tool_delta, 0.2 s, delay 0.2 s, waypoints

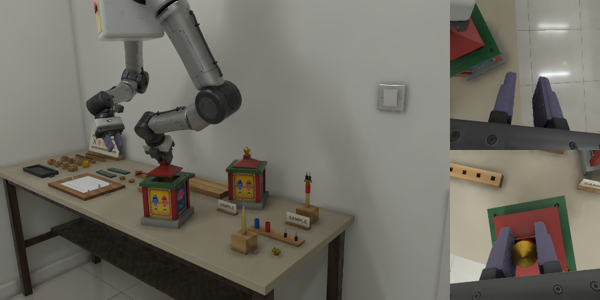R -228 374 1391, 18 80 57, 95 0 -30, 25. L -396 316 1358, 36 81 -46, -79 0 -61, 24. Base. Camera 610, -1 24 97, 100 3 0

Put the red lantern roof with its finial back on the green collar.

R497500504500500500475 L500500500501500499500 B500500500
